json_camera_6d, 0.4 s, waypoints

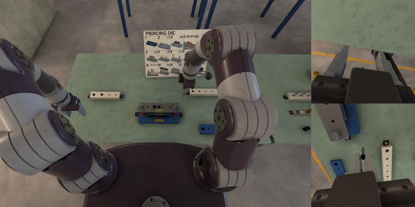R 158 -76 822, 1 47 88, 1 -88 47, 10. L -384 48 745, 0 49 87, 100 -1 0, 63. Base. Head -1 61. Camera 1730, 0 -48 -88
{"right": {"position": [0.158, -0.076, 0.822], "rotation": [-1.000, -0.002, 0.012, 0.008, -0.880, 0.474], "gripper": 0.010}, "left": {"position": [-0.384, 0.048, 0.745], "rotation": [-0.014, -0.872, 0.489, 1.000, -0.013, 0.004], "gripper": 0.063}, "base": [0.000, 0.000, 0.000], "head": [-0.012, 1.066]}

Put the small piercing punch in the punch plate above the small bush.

{"right": {"position": [0.044, -0.014, 0.804], "rotation": [-1.000, -0.006, 0.005, 0.008, -0.880, 0.475], "gripper": 0.000}, "left": {"position": [-0.385, 0.048, 0.745], "rotation": [-0.014, -0.873, 0.488, 1.000, -0.013, 0.004], "gripper": 0.063}, "base": [0.000, 0.000, 0.000], "head": [-0.013, 1.066]}
